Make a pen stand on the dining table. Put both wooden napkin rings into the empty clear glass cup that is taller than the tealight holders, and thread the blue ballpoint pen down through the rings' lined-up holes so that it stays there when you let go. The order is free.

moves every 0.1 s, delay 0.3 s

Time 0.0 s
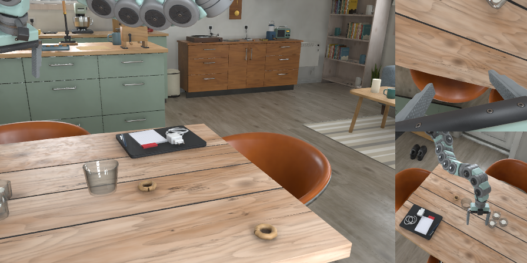C520 R374552495474591531439509421110e447495478

hold
B499498502
B495494509
B489488518
B484482527
B480476535
B475470543
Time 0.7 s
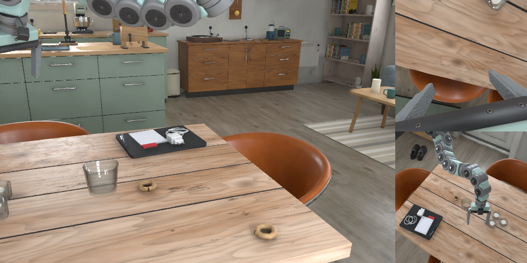C520 R375552494473591530440509420110e447495478

B471465550
B468460557
B465456563
B463453567
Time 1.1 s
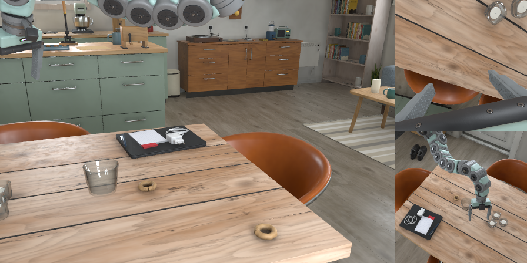C520 R381552485470591527452509413110e455495479

B461450571
B459447575
B458446577
B458445577
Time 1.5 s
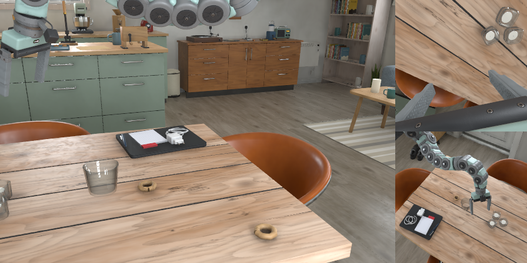C520 R390552474465591521468509406110e462495481

B458445577
B458446576
B460448575
B461450572
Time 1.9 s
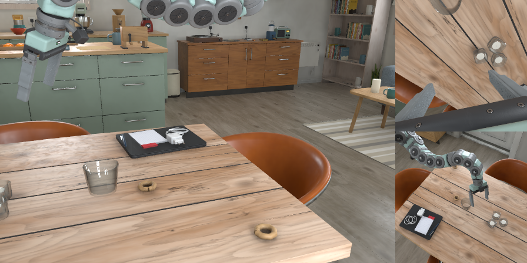C520 R404552463461591512491509401110e473495487

B463453567
B465456562
B469461556
B472466549
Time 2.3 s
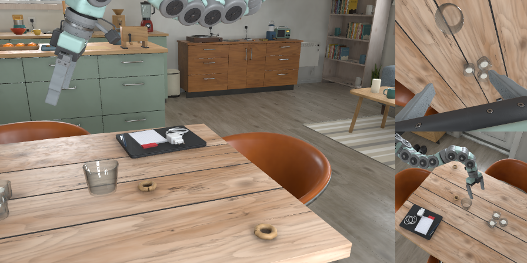C520 R420552456460591503514509401110e482495495

B476471542
B480476535
B485482527
B490488518
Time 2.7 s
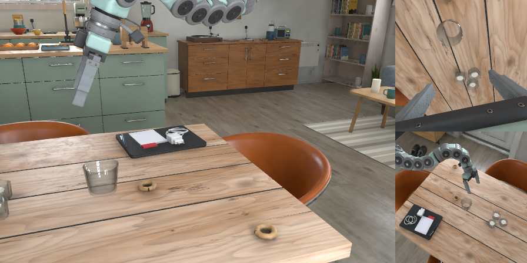C520 R432552453460591496530509405110e487495502

B495494508
hold
hold
hold
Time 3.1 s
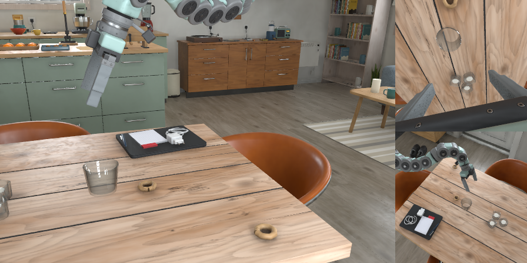C520 R438552452460591493537509408110e489495506

hold
R505503498499503499460
R511506495497506497460
R521511490495510495460
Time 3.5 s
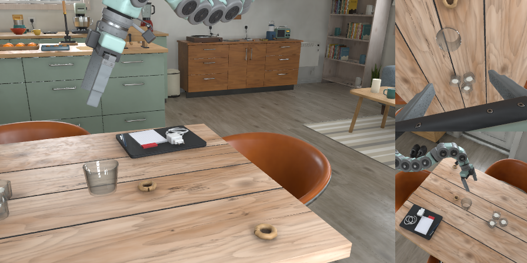C520 R438552452460591493537509408110e489495506

R529516487494515492460
R539521482492519490460
R543523480490522489460
R545525480490523489460
